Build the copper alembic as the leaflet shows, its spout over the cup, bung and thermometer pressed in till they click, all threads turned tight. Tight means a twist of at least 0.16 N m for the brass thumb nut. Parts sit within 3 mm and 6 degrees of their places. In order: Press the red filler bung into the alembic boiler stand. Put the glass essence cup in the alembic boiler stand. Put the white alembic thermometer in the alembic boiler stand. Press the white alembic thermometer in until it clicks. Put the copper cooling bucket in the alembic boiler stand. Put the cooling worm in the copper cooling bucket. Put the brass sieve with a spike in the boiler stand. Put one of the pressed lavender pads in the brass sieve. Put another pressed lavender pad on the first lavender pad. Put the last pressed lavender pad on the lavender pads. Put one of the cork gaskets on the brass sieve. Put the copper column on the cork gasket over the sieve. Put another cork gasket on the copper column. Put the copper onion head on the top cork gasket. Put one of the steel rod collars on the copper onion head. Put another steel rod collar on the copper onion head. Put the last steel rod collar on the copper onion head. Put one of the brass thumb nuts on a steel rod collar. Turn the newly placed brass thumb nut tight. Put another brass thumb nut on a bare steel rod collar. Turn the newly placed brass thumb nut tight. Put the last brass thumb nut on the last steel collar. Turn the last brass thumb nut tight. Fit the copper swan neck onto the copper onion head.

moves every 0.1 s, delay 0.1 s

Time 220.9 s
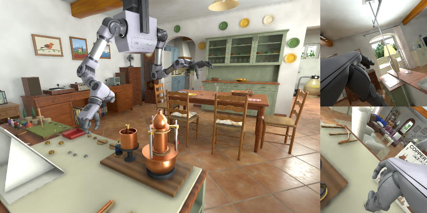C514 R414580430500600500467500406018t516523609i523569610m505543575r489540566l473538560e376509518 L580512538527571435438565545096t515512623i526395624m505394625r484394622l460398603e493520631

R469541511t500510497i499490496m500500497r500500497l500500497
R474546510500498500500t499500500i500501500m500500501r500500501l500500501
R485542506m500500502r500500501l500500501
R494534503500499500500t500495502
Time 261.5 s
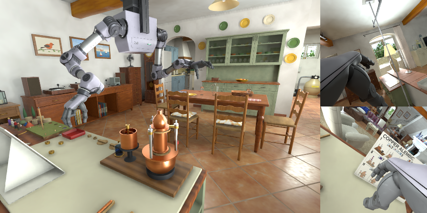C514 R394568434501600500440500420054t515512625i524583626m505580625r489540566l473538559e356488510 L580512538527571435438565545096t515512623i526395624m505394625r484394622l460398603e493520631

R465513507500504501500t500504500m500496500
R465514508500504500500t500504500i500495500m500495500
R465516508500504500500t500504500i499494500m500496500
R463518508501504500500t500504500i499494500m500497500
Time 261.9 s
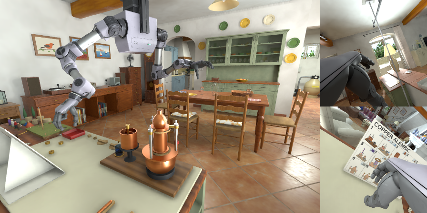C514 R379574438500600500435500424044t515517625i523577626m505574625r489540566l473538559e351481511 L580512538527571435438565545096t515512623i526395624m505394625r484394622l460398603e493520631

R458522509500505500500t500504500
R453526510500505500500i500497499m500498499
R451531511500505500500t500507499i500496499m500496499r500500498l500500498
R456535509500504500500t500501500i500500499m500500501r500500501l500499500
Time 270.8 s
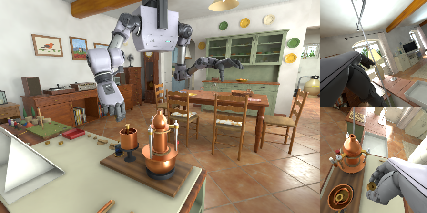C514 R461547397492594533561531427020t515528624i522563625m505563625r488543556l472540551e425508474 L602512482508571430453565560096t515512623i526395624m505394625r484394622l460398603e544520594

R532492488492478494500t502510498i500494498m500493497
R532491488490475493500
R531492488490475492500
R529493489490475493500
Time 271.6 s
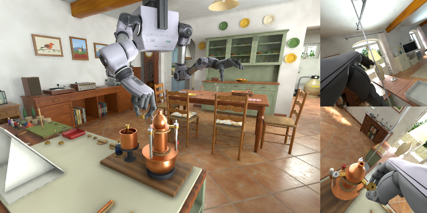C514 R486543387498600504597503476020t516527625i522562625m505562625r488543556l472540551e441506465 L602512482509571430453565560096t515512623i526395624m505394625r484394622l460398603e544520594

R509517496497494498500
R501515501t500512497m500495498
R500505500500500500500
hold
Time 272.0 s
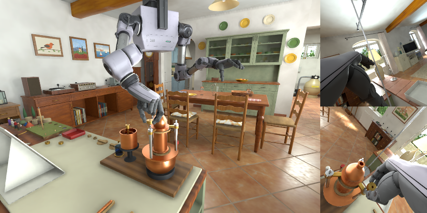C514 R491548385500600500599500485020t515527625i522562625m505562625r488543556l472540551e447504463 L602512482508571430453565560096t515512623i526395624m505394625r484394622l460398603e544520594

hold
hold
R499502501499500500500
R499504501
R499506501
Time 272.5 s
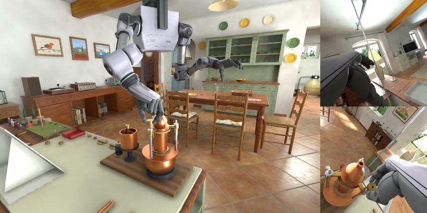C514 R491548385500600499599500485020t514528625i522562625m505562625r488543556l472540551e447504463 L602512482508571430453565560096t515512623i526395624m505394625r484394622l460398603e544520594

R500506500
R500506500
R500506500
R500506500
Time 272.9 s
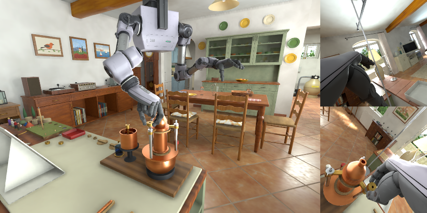C514 R490551385500600499599500485020t515528625i522562625m505562625r488543556l472540551e447505464 L602512482508571430453565560096t515512623i526395624m505394625r484394622l460398603e544520594

R500505500
hold
R500499500
hold
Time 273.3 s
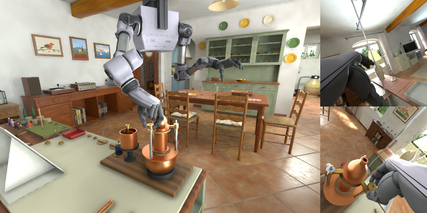C514 R491552385500600499599500485020t515528625i522563625m505563625r488543556l472540551e448505464 L602512482508571430453565560096t515512623i526395624m505394625r484394622l460398603e544520594

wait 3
R499500500
R499500500500501500500t502512497
R499500500500518500500t503516495i499493498m500492496
R499501500500540500500m500491496
R499501500500554499500t502516495i499492497
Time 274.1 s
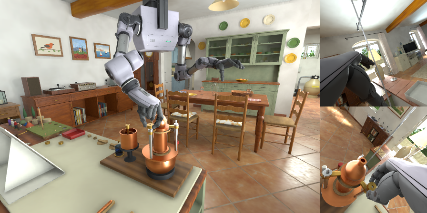C514 R490552385500600500592500460019t515529624i522563625m505563625r488543556l472540551e446509470 L602512482508571430453565560096t515512623i526395624m505394625r484394622l460398603e544520594

R500500500500557499500
R500500500500558500500
R500500500500558501500
R500500500500558501500
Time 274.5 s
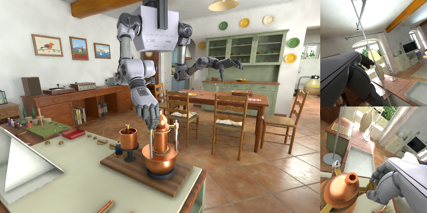C514 R490552385501600500533500406019t515529624i522563625m505562625r488543556l472540551e456516483 L602512482508571430453565560096t515512623i526395624m505394625r484394622l460398603e544520594

R500500500499558501500
R500501500500558501500
R500500500500557501500
R500500500500557501500
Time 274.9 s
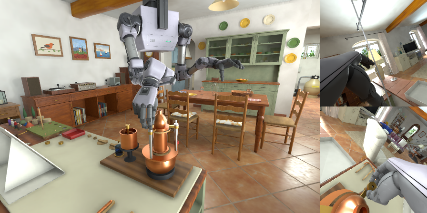C514 R490552385501600500463500407019t515529624i522563624m505562625r488543556l472540551e469514485 L602512482509571430453565560096t515512623i526395624m505394625r484394622l460398603e544520594

R500500500500558502500t501513496i499493498m500493497
R500500500501558501500t500506499i500497499m500497499
R500500500501555501500t501500500i500501500m500501500
R500500500500520501500t501499500
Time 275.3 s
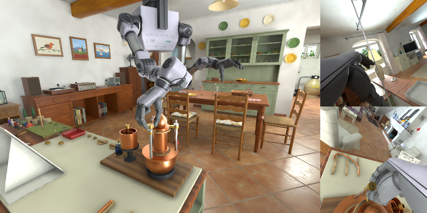C514 R490552384500600499407500464020t515528624i522563624m505563625r488543556l472540551e482502472 L602512482509571430453565560096t515512623i526395624m505394625r484394622l460398603e544520594

R500500501500478500500i500501500
R499502503501450500500t500499500i500501500m500500499
R500500501501440500500t500498500i500503500m500502500
R500500500500437500500t499497500i500503500m500503500
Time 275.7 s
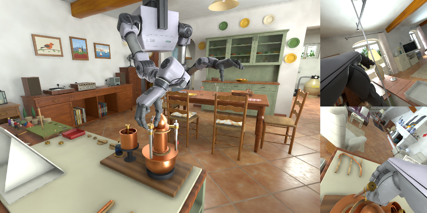C514 R490553385500600500430500429024t516526624i522566625m505565625r488543556l472540551e477508478 L602512482508571430453565560096t515512623i526395624m505394625r484394622l460398603e544520594

R500500500499437500500t500498500m500502500
R499500500499437499500i500501500m500502500r500499502l500499502
R499498499499437499500m500502500r500499505l500499504
R500498499499438499500i500501500r500497506l500499504
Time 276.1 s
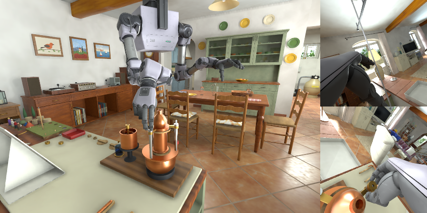C514 R490553385500600500511500401029t515524624i522568625m505568625r488542558l472539553e461516485 L602512482508571430453565560096t515512623i526395624m505394625r484394622l460398603e544520594

R501499500500438499500r500498506l500499505
R500499500500437499500i500501501m500501501r500499505l500499504
R499498499500436499500i500502501r500500504l500499504
R500498499500437498500t499504500i500498500m500497500
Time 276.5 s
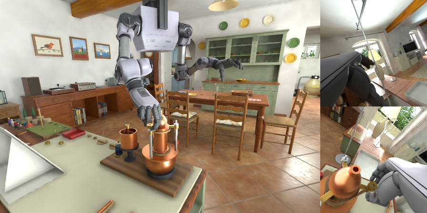C514 R490553385499600500584501446030t516524624i523570625m505569625r489540565l473538558e447511473 L602512482508571430453565560096t515512623i526395624m505394625r484394622l460398603e544520594

R501498499501439498500t499505500i499494500m500495500
R501497499500467498500m500495500
R501497499500515499500t500504500i500495500m500500499
R500502503501549500500t501502500i500499500m500499500
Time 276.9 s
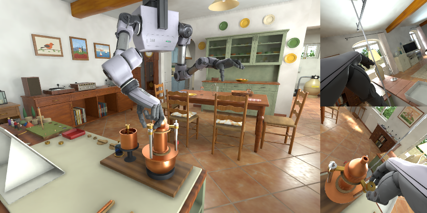C514 R490552384500600500598500482022t514528624i522566626m505565625r489540566l473538559e447505464 L602512482508571430453565560096t515512623i526395624m505394625r484394622l460398603e544520594

R501501502500561499500t502508498i500495499m500497499r500501499l500500499
R500500499499563499500t502513496i499492498m500492498r500500497l500500497
R500500499499561500500t502516495i499491497m500491497
R500499499499563500500r500500497
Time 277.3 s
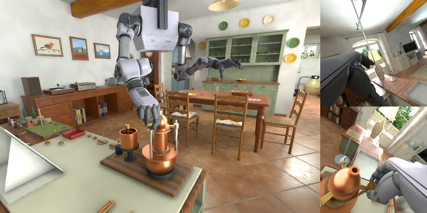C514 R490553385501600501559500419019t515530624i522565626m505564625r489540564l473538557e449514478 L602512482508571430453565560096t515512623i526395624m505394625r484394622l460398603e544520594

R500499499499562501500t501516495i499490497m500491497r500500497l500500498
R500499499500562501500r500500497l500500498
R500499499500562501500r500500497l500500498
R500499499500562502500r500501497l500501498
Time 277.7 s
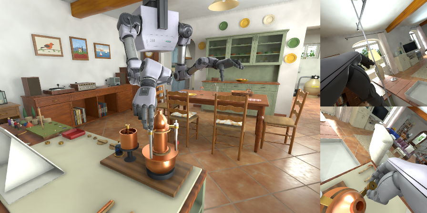C514 R491553385501600500475501403019t515530624i522564625m505563625r489540560l473538555e466515485 L602512482509571430453565560096t515512623i526395624m505394625r484394622l460398603e544520594

R500500499500563502500t501515495m500492497l500501498
R499499499500560501500t500508498i500496499m500496499r500500499l500500499
R499499500500556501500t501500500i500501500m500501500r500499502l500499501
R499499500500547501500t501500500
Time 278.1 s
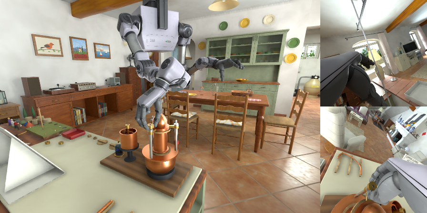C514 R491553384500600500406500466021t515529624i522565625m505564625r489540558l473538553e483499469 L602512482509571430453565560096t515512623i526395624m505394625r484394622l460398603e544520594

R499499500500526501500i500501500m500501500
R499500500500509500500t500500499i500501500
Rt500499500i500502500m500501500
Rt500497500i500504500m500504500
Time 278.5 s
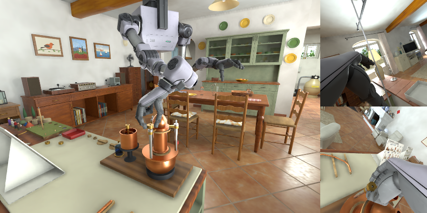C514 R490553385499600500401499489024t515526624i522566626m505565626r489540560l473538554e486492462 L602512482508571430453565560096t515512623i526395624m505394625r484394622l460398603e544520594

hold
R500500500500498500500i500502500
R501500500500481500500r500500502l500500502
R501501500500460499500r500500504l500500504
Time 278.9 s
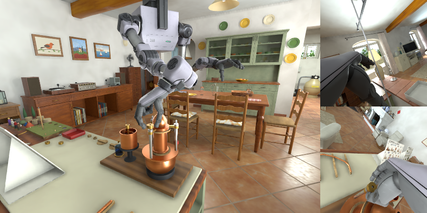C514 R491552384500600500402499479030t515524624i522570626m505569626r489540561l473538555e485495465 L602512482508571430453565560096t515512623i526395624m505394625r484394622l460398603e544520594

R500502501501446499500r500500505l500500504
R500500501500441500500l500500503
R500499500499439500500
R499500501499437500500
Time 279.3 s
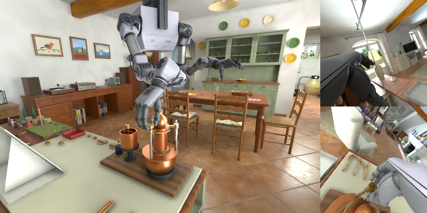C514 R491553384500600501448501415030t515524624i522570626m505569626r489540565l473538559e474511481 L602512482508571430453565560096t515512623i526395624m505394625r484394622l460398603e544520594

R499500500499437499500
R500499500499439499500r500500501
R500499500500439499500
R500499500500438499500
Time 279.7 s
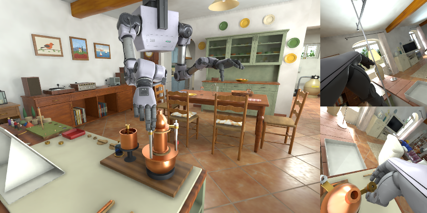C514 R490553385499600501533501406030t515524624i522570626m505569626r489540566l473538559e457516483 L602512482508571430453565560096t515512623i526395624m505394625r484394622l460398603e544520594

R500499499500437499500
R500499500500437499500i500499500m500499500
R500499500501439499500t500504500i500495500m500496500
R500498499501440498500t500505500i499494500m500494500
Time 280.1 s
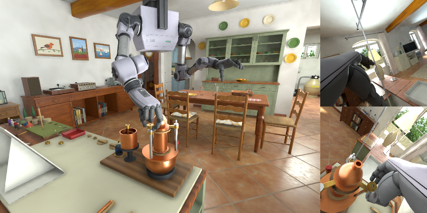C514 R490553385498600499594502466028t515525624i522568626m505568626r489540566l473538559e447508468 L602512482508571430453565560096t515512623i526395624m505394625r484394622l460398603e544520594

R501498499501468498500i499494500m500494500
R501498500501515499500t500504500i500499500m500494500
R500502503501550500500t500499500m500494500
R501501502500561499500t501500500m500497500
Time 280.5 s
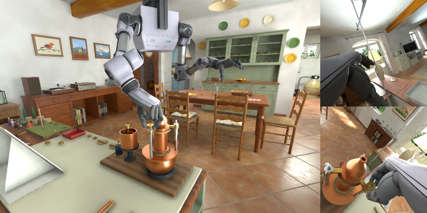C514 R490553384499600500593501463022t514527625i522565626m505562626r489540566l473538559e447508469 L602512482508571430453565560096t515512623i526395624m505394625r484394622l460398603e544520594

R500501500500562499500t501507498i499493498m500495497r500500499
R500501500500563500500t502515496i499491498m500493496r500500497l500500498
R500501501500562500500t502520494i499490497m500491495
R501500501500564500500r500500497l500500497
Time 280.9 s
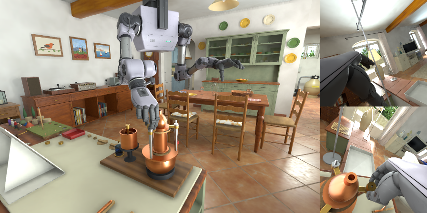C514 R490553384500600501531501405019t514528624i522563625m505561625r489540564l473538558e457516483 L602512482508571430453565560096t515512623i526395624m505394625r484394622l460398603e544520594

R501500500500563501500t503518495i499490497r500500497
R502500500500563501500r500500497l500500498
R502500500500562501500r500500497l500500498
R502500499500563501500t503517496m500492497l500500498
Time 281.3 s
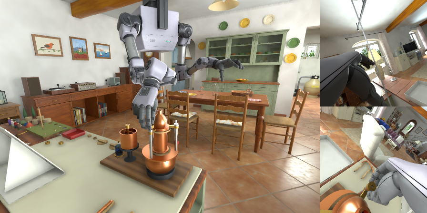C514 R490553385501600501445501417019t513528624i522563625m505561625r489540560l473538555e474511481 L602512482509571430453565560096t515512623i526395624m505394625r484394622l460398603e544520594

R502500499500560501500t502508498i500496499m500496499l500500499
R502500499500557501500t501500500i500501500m500499500r500500502l500500501
R502500499500538501500t501500500m500500499r500500502
R502499499500498501500t501500500i500501500m500500499
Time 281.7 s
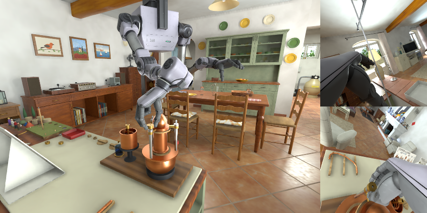C514 R490553384500600499403500476022t513526624i522564625m505564626r489540561l473538555e484497466 L602512482508571430453565560096t515512623i526395624m505394625r484394622l460398603e544520594

R501500500501462500500t501500500i500501500m500499499
R500501502501444500500t501499500i500502500m500499499
R500500501500440500500t500495500i500505500m500503500
R500499500499438500500t500496500
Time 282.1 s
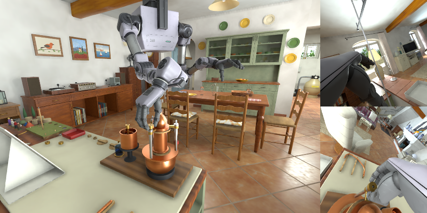C514 R491553384500600501439501420026t514525624i522566625m505565625r489540561l473538555e476510480 L602512482508571430453565560096t515512623i526395624m505394625r484394622l460398603e544520594

R500499500499438500500m500503500
R500499500499439500500t501501500m500503500r500500502l500500502
R500500500500439500500r500500503l500500503
R500500500500439499500r500500504l500500503
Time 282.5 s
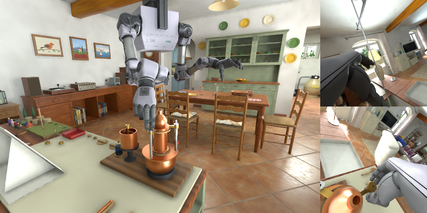C514 R491553385499600500523500403031t514523624i522569626m505569625r489540563l473538557e460516484 L602512482508571430453565560096t515512623i526395624m505394625r484394622l460398603e544520594

R500499499501438499500t501501500l500500502
R499500500501438499500
R500499500501437499500t501502500i500497500m500498500r500500501l500500501
R499499500501439499500t500505500i499494500m500495500
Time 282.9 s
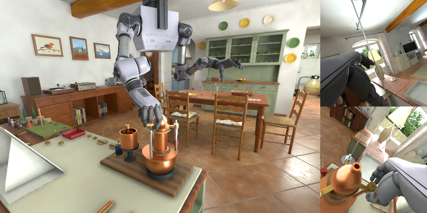C514 R490553385499600499585501447030t515524624i522569626m505569625r489540566l473538559e448512475 L602512482508571430453565560096t515512623i526395624m505394625r484394622l460398603e544520594

R500498499502444499500m500495500
R500498499502464498500t500505500i499494500m500495500
Rt500499500i500499500m500495500
R500500502501498500500m500495500
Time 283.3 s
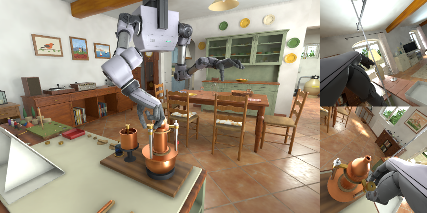C514 R491553384500600499600500508022t515527625i522565626m505563625r489540566l473538559e451500458 L602512482508571430453565560096t515512623i526395624m505394625r484394622l460398603e544520594

Rt500502500i500496499m500499500
Rt501510498i499493498m500497498r500500499l500500499
Rt501513497i499492498m500497498r500500497l500500497
Rt501514496i499492498m500495497
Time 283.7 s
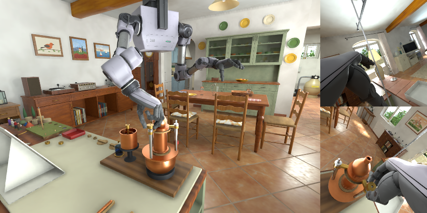C514 R491553385500600500600500508020t515528625i522564626m505562625r489540565l473538558e451500458 L602512482508571430453565560096t515512623i526395624m505394625r484394622l460398603e544520594

R499500500500516500500t502514496r500500497
R499500501501540500500i499492498r500500497l500500498
R499500502501556500500m500495498r500500497l500500498
R499500501500561500500t502514496i499490497m500493497r500500497l500500498
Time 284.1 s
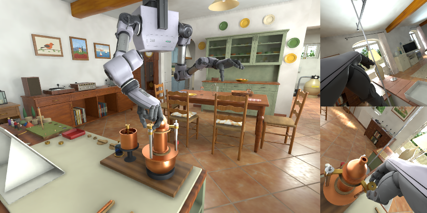C514 R490553385500600501593501463019t514529624i522564626m505563625r489540561l473538555e447508468 L602512482508571430453565560096t515512623i526395624m505394625r484394622l460398603e544520594

R500500501499563500500t503515496i499489497m500492497r500501497l500500498
R500500501499562500500t503517495i499488496m500491496l500501498
R500500501500563500500r500501498l500501498
R500500501500563501500r500501498l500501498
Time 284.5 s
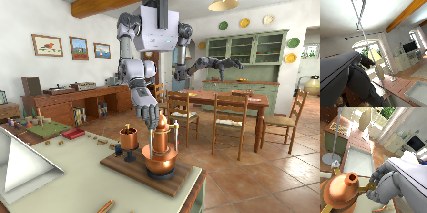C514 R490553385502600501529500404019t514529624i522564626m505562625r488541558l473538553e457516483 L602512482508571430453565560096t515512623i526395624m505394625r484394622l460398603e544520594

R500500500500562502500m500491497
R500500500500563502500
R500500500500563501500m500492497r500501499l500501499
R500500500500561501500t502516495i499489497m500493497
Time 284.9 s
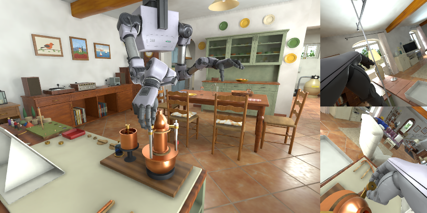C514 R490553385502600500444501417019t515529624i522564626m505562625r488542556l472539551e474511481 L602512482509571430453565560096t515512623i526395624m505394625r484394622l460398603e544520594

R500500500500560502500t501508498i500495499m500497499
R500500500501558502500t500501500i500501500m500501500r500499501l500499501
R500499500501537501500t501500500
R500499500501493501500t501500500i500501500m500501500
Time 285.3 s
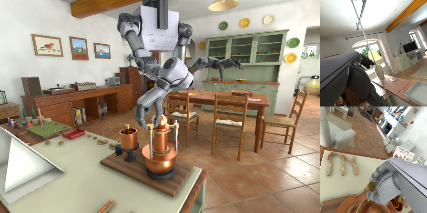C514 R490553384501600499403500474021t514527624i522564626m505563625r488542556l472539551e483500469 L602512482509571430453565560096t515512623i526395624m505394625r484394622l460398603e544520594

R500501501501457500500t501500500i500501500
R500501502500442500500t500499500i500502500m500501500
R499500501499438500500t500496500i501506500m500505500r500500501
R500500500499437500500m500506500r500499504l500499504
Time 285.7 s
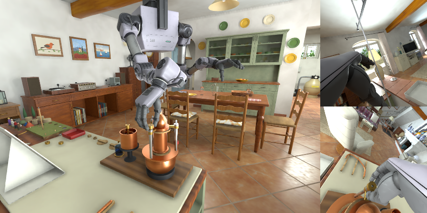C514 R490553385501600500442501418026t515526625i522567626m505565625r488541557l473539552e475511481 L602512482508571430453565560096t515512623i526395624m505394625r484394622l460398603e544520594

R500500500500439500500t500498500i500503500r500499505l500499505
R500499500500439500500m500501500r500499506l500499505
R499499500500438499500t500501500i500499500r500500505l500500504
R499500500500437499500r500500504
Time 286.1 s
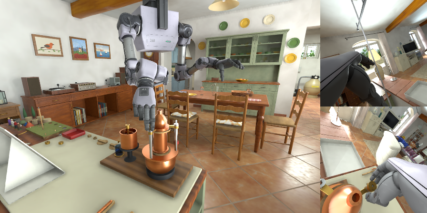C514 R490553385500600501526501404031t515524625i523570626m505569625r489540564l473537558e458516484 L602512482508571430453565560096t515512623i526395624m505394625r484394622l460398603e544520594

R500500500500438499500
R501499500500438499500
R500499500501438499500t500503500i500495500m500497500
R499499499501439499500t500506500i499493500m500495500
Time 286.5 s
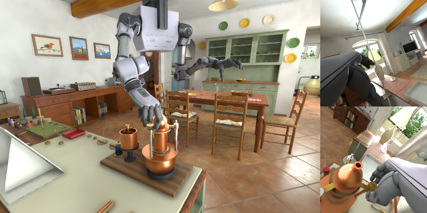C514 R490553385499600500591501459029t515525625i522569626m505568625r489540566l473538559e447509470 L602512482508571430453565560096t515512623i526395624m505394625r484394622l460398603e544520594

R500498499501456498500i499493500m500495500
R500498499501501499500t500505500i500498499m500495500
R500501501502541500500t500503499i500496499m500499500
R500501502501559500500t501509497i499492497m500497498r500500498l500500499
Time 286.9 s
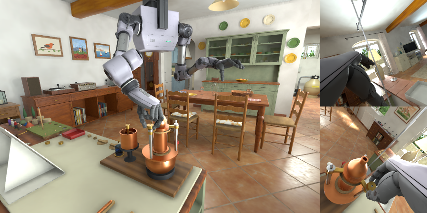C514 R490553385499600500595501469021t514529625i522565626m505564626r489540566l473538559e447507467 L602512482508571430453565560096t515512623i526395624m505394625r484394622l460398603e544520594

R500500500500563499500t502515495i499489497m500493497r500500497l500500497
R500501500499563499500t502517495i499488497m500492497
R500500500500562500500t502516495i499489497r500500497
R500500500500562501500m500493497r500500497l500500498
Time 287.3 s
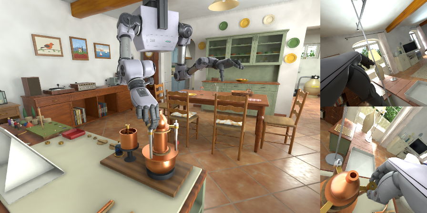C514 R490553385501600501535500406019t514530624i522564626m505564625r489540563l473538556e456516483 L602512482508571430453565560096t515512623i526395624m505394625r484394622l460398603e544520594

R500500499500562501500l500500498
R500500500500563501500r500500497l500500498
R500500499500562502500l500501498
R499500499500562502500
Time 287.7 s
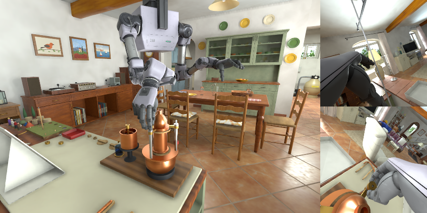C514 R491553385501600500449501414019t515530624i522564626m505563625r489540559l473538554e473512482 L602512482509571430453565560096t515512623i526395624m505394625r484394622l460398603e544520594

R499500500500561501500t501510497i499493498m500496498l500500499
R499500500500558500500t500502500i500499500m500499500r500500501l500499501
R499500500500551500500t501500500i500501500m500501500
R499499500501531501500t501500500i500502500m500501500
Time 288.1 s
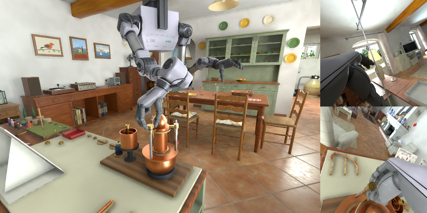C514 R490553384501600499402501478021t514528624i522564626m505564625r489540559l473538554e484497466 L602512482509571430453565560096t515512623i526395624m505394625r484394622l460398603e544520594

R499500501501512501500t501500500m500501500
Ri500502500m500502500
Rt500498499i500504500m500504500
Rt500497499m500503500
